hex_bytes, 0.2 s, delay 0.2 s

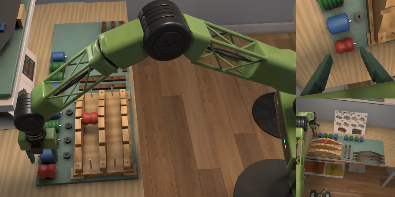R -336 1115 756, 0 100 1, 100 0 9, 66. Base. Camera 2001, 1 73 68, 100 -1 0

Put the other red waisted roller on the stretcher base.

7F47FF80B8008008005DB800800800
